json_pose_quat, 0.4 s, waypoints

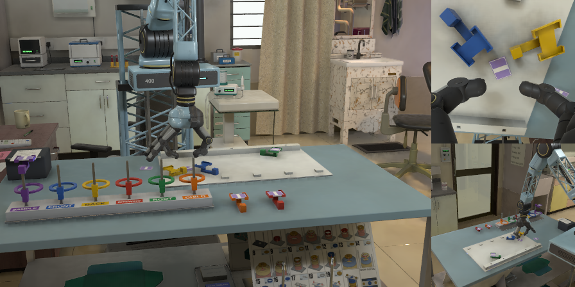R 572 -4 47, 0 -3 -100, 0 -100 3, 47, tips 0 -37 158, 30 124 157, 0 34 160, -30 125 157. Base. Camera 2092 -330 524, -93 26 -27, 27 96 -1
{"arm": {"position": [0.572, -0.004, 0.047], "rotation": [0.013, 1.000, -0.002, 0.000], "gripper": 0.047, "thumb": [0.000, -0.037, 0.158], "index": [0.030, 0.124, 0.157], "middle": [0.000, 0.034, 0.160], "ring": [-0.030, 0.125, 0.157]}, "base": [0.000, 0.000, 0.000]}

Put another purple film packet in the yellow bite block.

{"arm": {"position": [0.574, -0.004, 0.015], "gripper": 0.043, "thumb": [0.000, -0.035, 0.158], "index": [0.030, 0.124, 0.158], "middle": [0.000, 0.029, 0.158], "ring": [-0.030, 0.124, 0.158]}, "base": [0.000, 0.000, 0.001]}
